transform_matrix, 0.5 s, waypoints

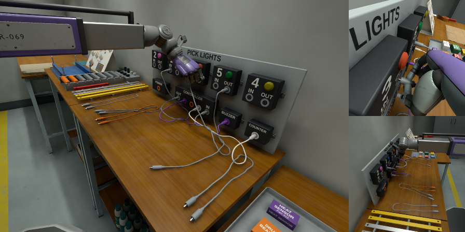R 800 -153 174, 45 -2 -89, -6 -100 0, 0, tips 15 38 104, 19 57 102, 7 32 70, -8 28 64, -17 31 57. Base. Camera 232 -633 390, 61 65 -46, 75 -66 6
matrix: 0.889 -0.057 0.454 0.800 -0.052 -0.998 -0.025 -0.153 0.455 -0.001 -0.890 0.174; gripper: 0.000; thumb: 0.015 0.038 0.104; index: 0.019 0.057 0.102; middle: 0.007 0.032 0.070; ring: -0.008 0.028 0.064; little: -0.017 0.031 0.057
base: 0.000 0.000 0.000

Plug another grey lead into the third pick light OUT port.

matrix: 0.889 -0.049 0.456 0.811 -0.044 -0.999 -0.022 -0.149 0.457 -0.001 -0.890 0.175; gripper: 0.001; thumb: 0.021 0.062 0.083; index: 0.025 0.035 0.083; ring: -0.008 0.029 0.063; little: -0.016 0.031 0.058
